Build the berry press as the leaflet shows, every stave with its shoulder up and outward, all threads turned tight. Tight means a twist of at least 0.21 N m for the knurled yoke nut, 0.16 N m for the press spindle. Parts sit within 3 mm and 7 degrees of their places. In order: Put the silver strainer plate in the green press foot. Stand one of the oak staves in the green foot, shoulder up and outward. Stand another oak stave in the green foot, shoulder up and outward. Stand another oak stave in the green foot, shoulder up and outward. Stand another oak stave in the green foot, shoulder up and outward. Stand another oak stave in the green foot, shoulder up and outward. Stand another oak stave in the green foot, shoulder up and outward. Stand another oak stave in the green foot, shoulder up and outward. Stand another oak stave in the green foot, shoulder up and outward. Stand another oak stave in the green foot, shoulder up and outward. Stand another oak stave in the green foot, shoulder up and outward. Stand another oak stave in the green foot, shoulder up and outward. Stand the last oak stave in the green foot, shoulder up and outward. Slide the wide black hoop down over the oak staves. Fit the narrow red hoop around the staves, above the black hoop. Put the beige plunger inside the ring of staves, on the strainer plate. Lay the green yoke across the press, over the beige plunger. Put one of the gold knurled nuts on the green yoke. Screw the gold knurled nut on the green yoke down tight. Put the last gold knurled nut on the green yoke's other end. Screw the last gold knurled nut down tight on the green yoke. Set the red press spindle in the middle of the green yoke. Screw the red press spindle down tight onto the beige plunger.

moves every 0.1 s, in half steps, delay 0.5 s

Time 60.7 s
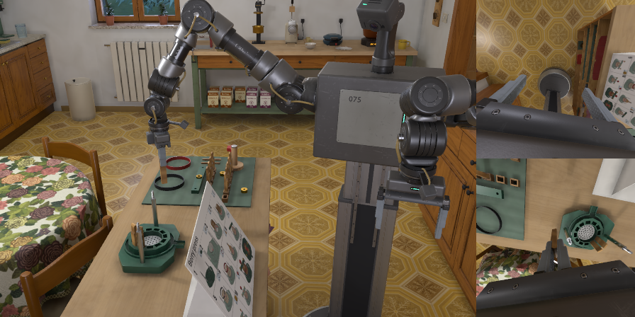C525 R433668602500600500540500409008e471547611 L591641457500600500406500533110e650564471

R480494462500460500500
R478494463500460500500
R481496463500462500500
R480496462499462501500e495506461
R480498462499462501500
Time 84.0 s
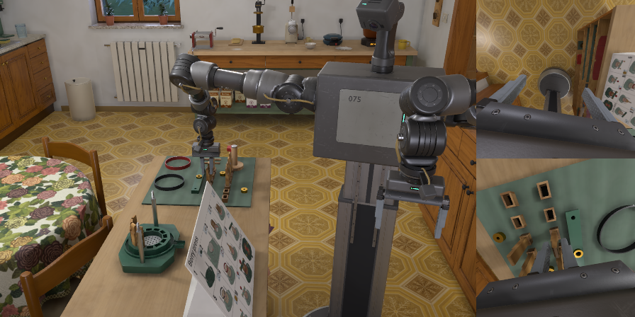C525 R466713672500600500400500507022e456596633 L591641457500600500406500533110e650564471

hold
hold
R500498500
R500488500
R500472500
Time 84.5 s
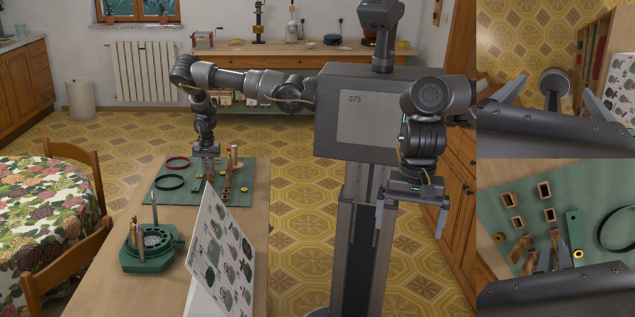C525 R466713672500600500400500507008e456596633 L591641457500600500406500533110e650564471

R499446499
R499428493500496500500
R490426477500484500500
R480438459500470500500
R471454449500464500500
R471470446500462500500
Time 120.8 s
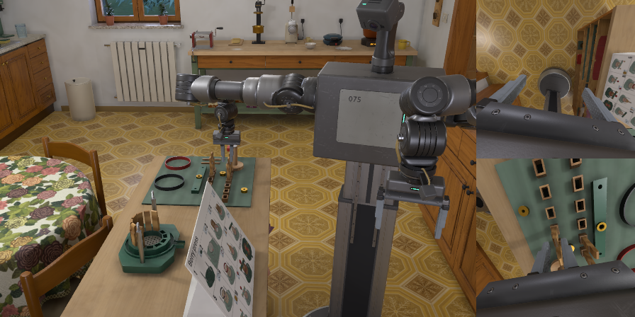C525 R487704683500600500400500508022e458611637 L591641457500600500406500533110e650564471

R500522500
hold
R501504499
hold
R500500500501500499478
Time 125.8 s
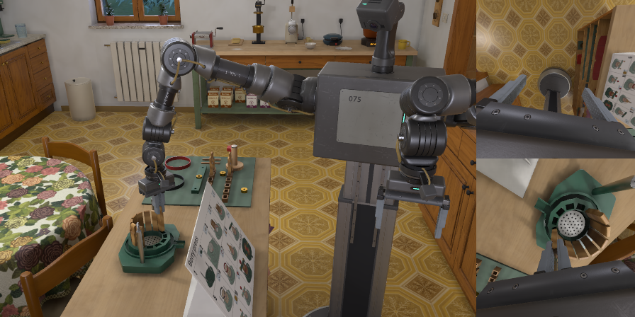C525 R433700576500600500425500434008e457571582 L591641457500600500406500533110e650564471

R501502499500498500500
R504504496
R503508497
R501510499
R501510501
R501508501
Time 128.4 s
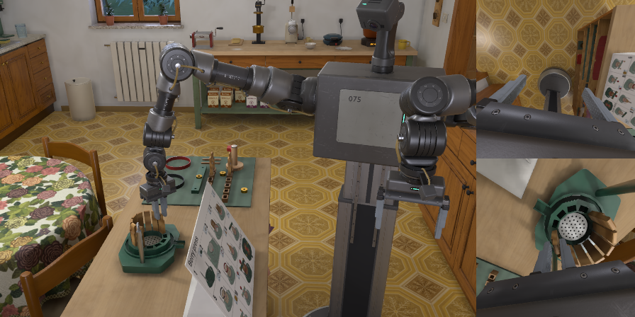C525 R433701575500600500426500433017e457572582 L591641457500600500406500533110e650564471

R530504607501520499500e499496559
R530506607500520500500e499500557
R532506605500520500500e498504552
R532506605500520500500e498508552
R532508605500520500500e498512552
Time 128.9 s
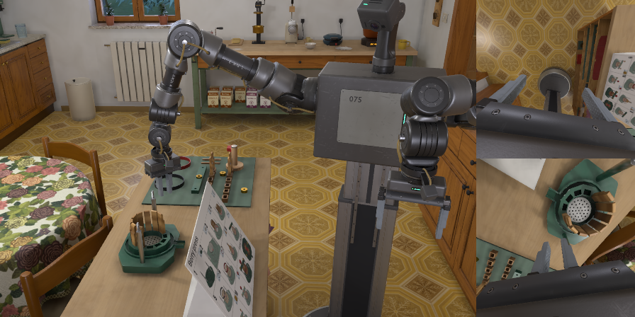C525 R438688592500600500419500442022e461559592 L592641457500600500406500533110e650564471

R530508607501520499500e498514549
R530508607501520499500e497518548
R530506607500520500500e496522546
R529506605500520500500
R530506604500520500500
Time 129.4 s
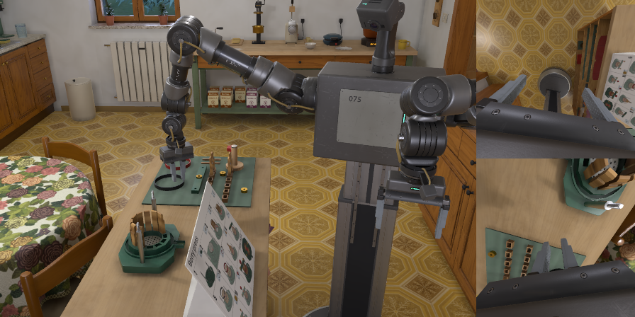C525 R446690620499600500409499458022e461560607 L592641457500600500406500533110e650564471

R532508605500520500500
R530506607500520500500
R529506608500520500500
R530506607501520501500
R530508607501522501500
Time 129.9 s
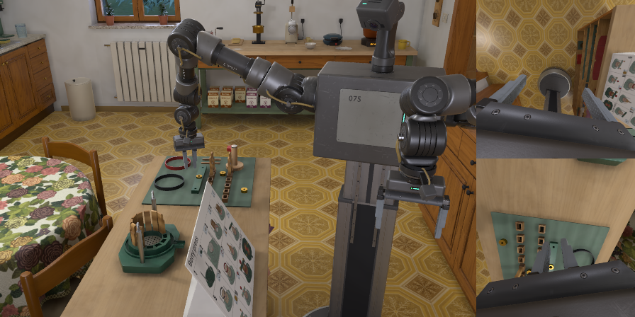C525 R454692649500600500403500476022e460567620 L591641457500600500406500533110e650564471

R528508601503520500500e489590533
R521508578501514499500e481618512
R515508553500510500500e484616503
R513510539500508500500e496596511
R512510538501508501500
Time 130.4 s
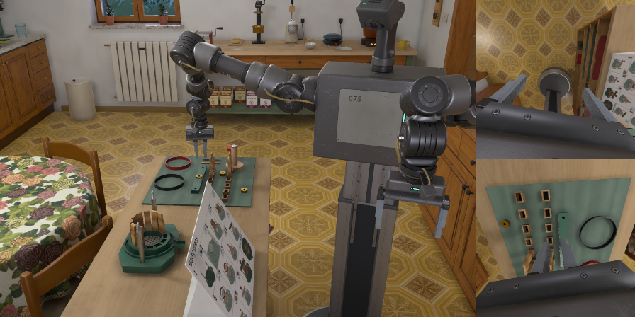C525 R461694674500600500400500492022e459577630 L591641457500600500406500533110e650564471

R513512536501506501500
R512526532499506501500
R508536525e516546521
R503532513500502500500e509520513
R501520504
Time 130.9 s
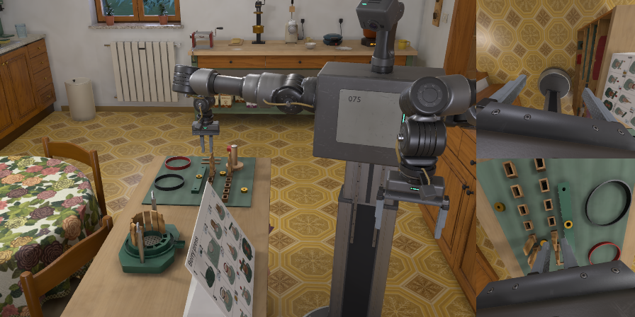C525 R466696692500600500400500505022e457607636 L591641457500600500406500533110e650564471

R501510499
R501504499
hold
hold
hold
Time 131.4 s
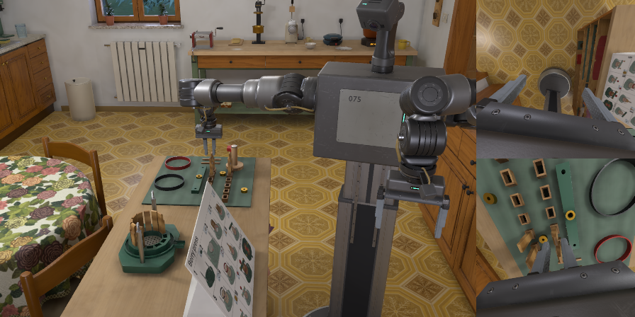C525 R468703697500600500400500508022e460616641 L591641457500600500406500533110e650564471

hold
hold
R500506500
R500516500
R500528500e504506507
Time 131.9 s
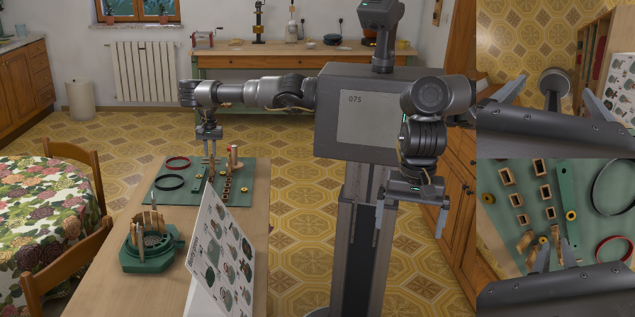C525 R468704697500600500400500508022e460617641 L591641457500600500406500533110e650564471

R500536500e504504504
R500532500e504504507
R500522500
R501510501
hold
hold
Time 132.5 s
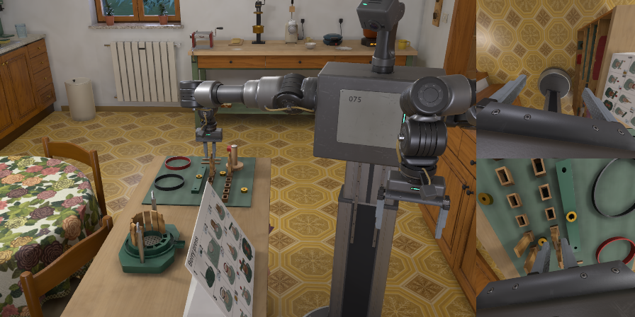C525 R468708697500600500400500508022e461618642 L591641457500600500406500533110e650564471

R500498500500500500478
hold
hold
R500500500
hold
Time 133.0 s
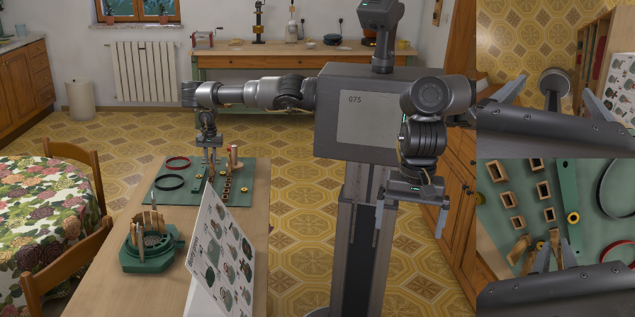C525 R468713697500600500400500508022e461619643 L591641457500600500406500533110e650564471

hold
R500498500
R500486500
R500470500
R500446497
R498426489
R490426461500498500500
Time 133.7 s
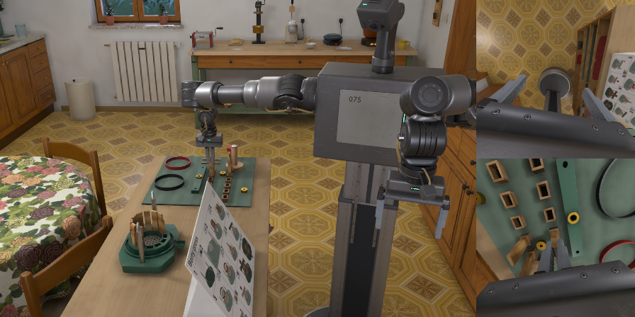C525 R468712697500600500400500508008e461619642 L591641457500600500406500533110e650564471

R483438430500496500500
R477454408500494500500e471408422
R475468396499494499500e478414418
R474474392499492499500
R474474392499492499500
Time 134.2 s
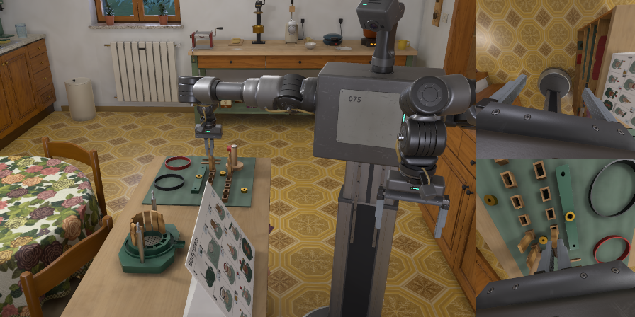C525 R467698694500600500400500507008e458609637 L591641457500600500406500533110e650564471

R475472394499494499500
R475472394499494499500
R474472395500492500500e508442410
R473472393500492500500
R474474395500494500500
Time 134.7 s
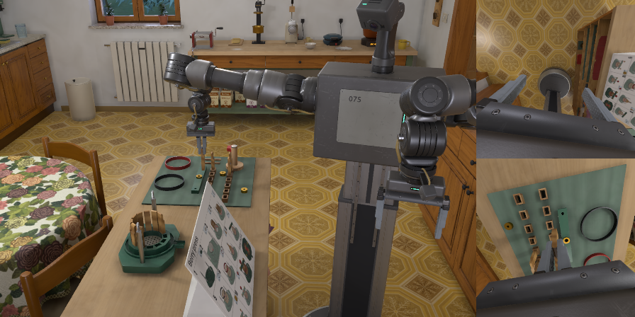C525 R460689667499600500400499501008e453586616 L591641457500600500406500533110e650564471

R473474393500494500500e524456412
R474474395499494499500e527462410
R475474396499494499500e534454427
R474472395500492500500e541446440
R474472395500492500500e543448446
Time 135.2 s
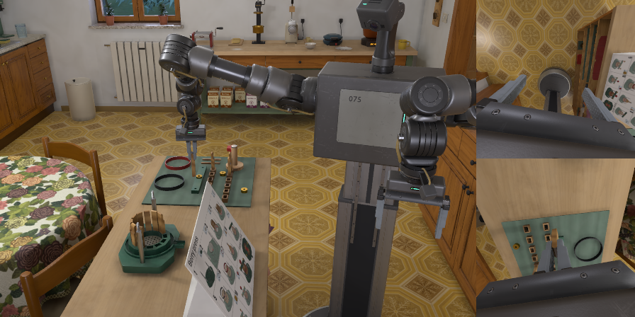C525 R453682639499600500400499495008e456570593 L591641457500600500406500533110e650564471

R475472396500494500500e544450459
R474474395500494500500e544446480
R473472393500494500500e541444504
R474474398500492500500e531448526
R474474398499492501500e522462531
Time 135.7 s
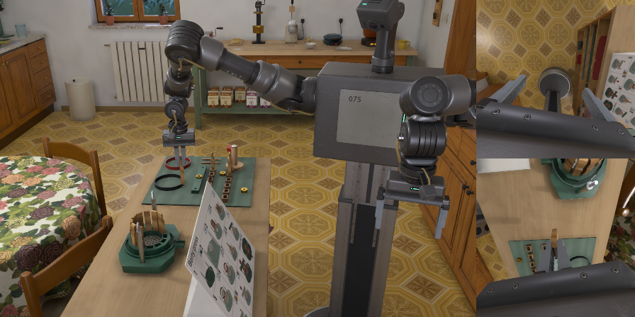C525 R446675611500600500401500488008e465558574 L591641457500600500406500533110e650564471

R475480399499494501500e510480520
R481506418500496500500e491506514
R485536441500496500500e471530518
R491568468e451552532
R495588491e439570546
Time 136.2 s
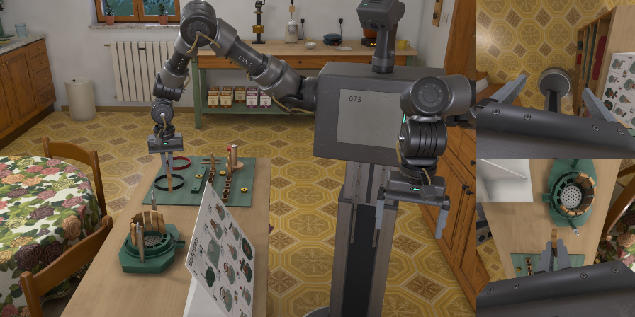C525 R440669586500600500402500483008e474546573 L591641457500600500406500533110e650564471

R500596503e441578536
R500592503
R501578499
R503560497
R501538499
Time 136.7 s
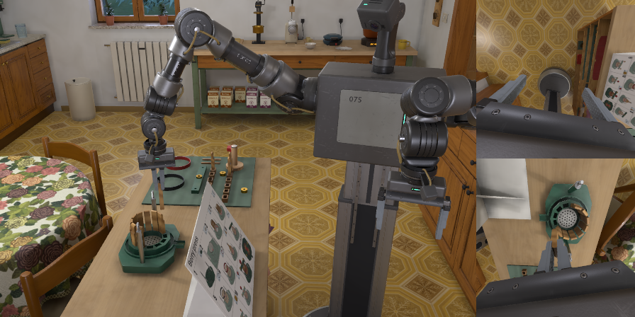C525 R436679569500600500402500480008e466554582 L591641456500600500406500533110e650564471

R501522501
R501512501
hold
hold
R501500499
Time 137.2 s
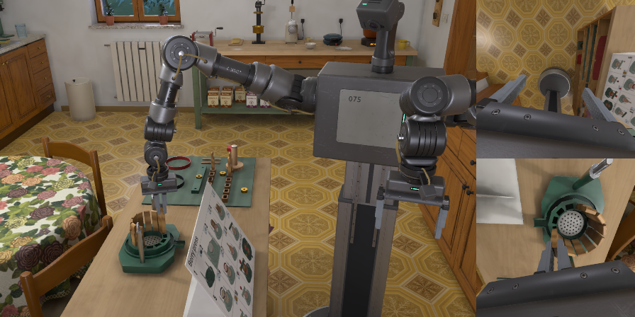C525 R436698569500600500402500480008e457570583 L591641456500600500406500533110e650564471

hold
hold
hold
R500502500
R501506499
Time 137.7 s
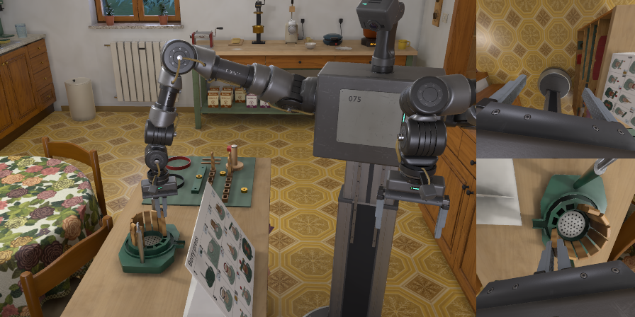C525 R436700570500600500402500479008e457571583 L591641457500600500406500533110e650564471

R501510499
R501510499
R500510500
R500508500
hold
hold
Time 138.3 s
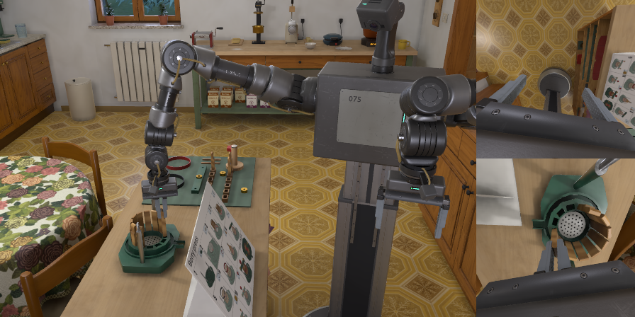C525 R436701569500600500402500480008e456573583 L591641457500600500406500533110e650564471

hold
R500508500
R500516500
R500518500
R500516500500500500510e496514493
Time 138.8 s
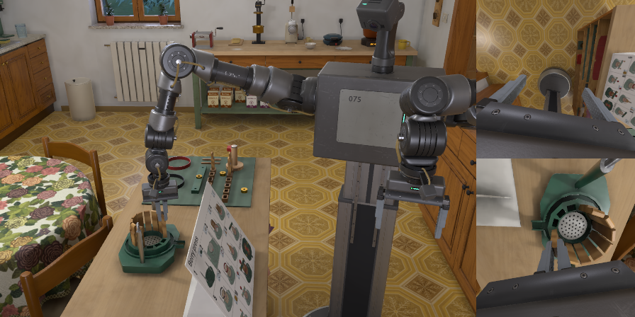C525 R436703569500600500402500480008e456574583 L591641457500600500406500533110e650564471

R501510501500500500509e499508493
hold
hold
R500496500
R500488500
R500474500
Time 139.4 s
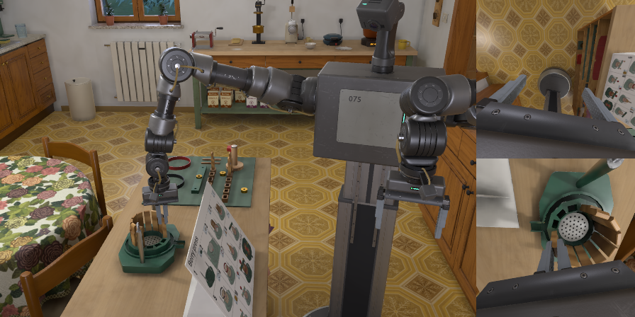C525 R436707569500600500402500479017e455578581 L591641457500600500406500533110e650564471

R501448501
R505426509500500500505
R515424532500502500500e527430527
R526440560500504500500e525438537
R535466582500504500500e518456548
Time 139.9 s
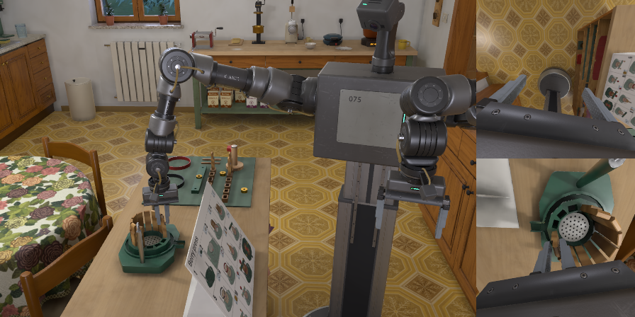C525 R436705569500600500402500479017e455575582 L591641457500600500406500533110e650564471

R538488594500506500500e509476553
R541500600500506497500e505486554
R540502603501506499500e504490553
R541502600500508500500e504494550
R542502599500508500500
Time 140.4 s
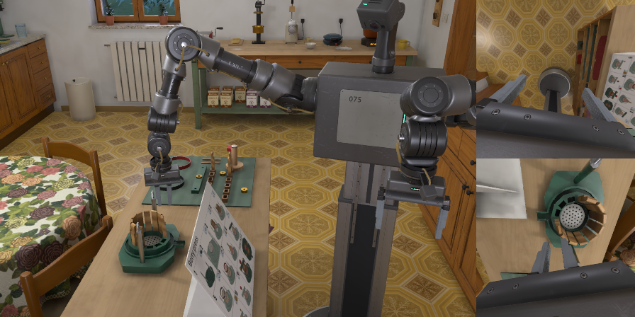C525 R440689578499600500402499481022e461559591 L592641457500600500406500533110e650564471

R543504600500506500500
R542506599501506499500
R542508602501506499500
R542508602500506500500e499516541
R542508599500506500500
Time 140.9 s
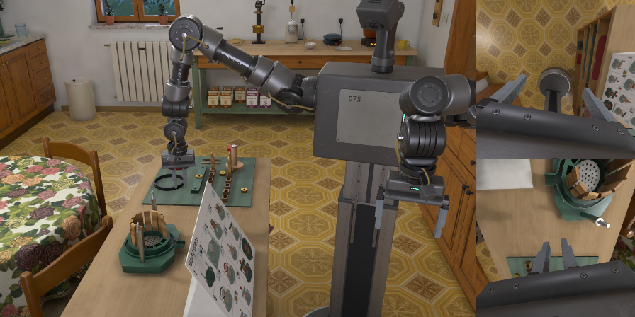C525 R450689605500600500401500487022e463557605 L591641457500600500406500533110e650564471

R541506600500508500500
R541508600500508500500
R542508602500506500500
R542508602501506499500
R542506602503506500500
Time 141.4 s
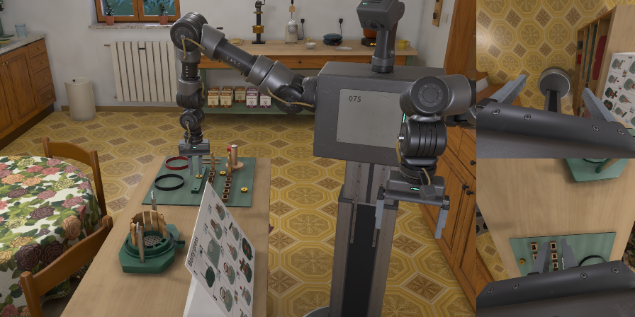C525 R461690631500600500400500493022e463560617 L591641457500600500406500533110e650564471

R542506602501506501500
R539506596500506500500
R532506573500506500500
R520504549e477572499
R515502538e467602481
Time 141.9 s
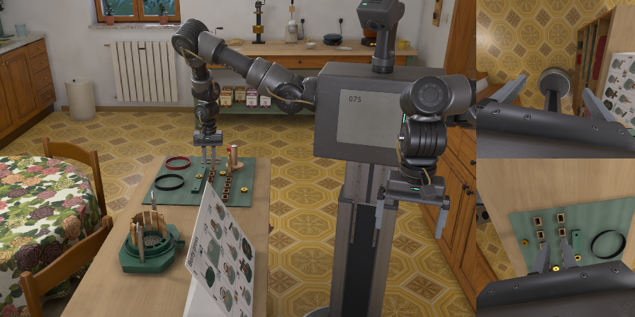C525 R472693658500600500400500499022e462570630 L591641457500600500406500533110e650564471

R516502536501502499500e477606489
R516504536500504500500e493590507
R517506541
R520510544500504503500
R521514548
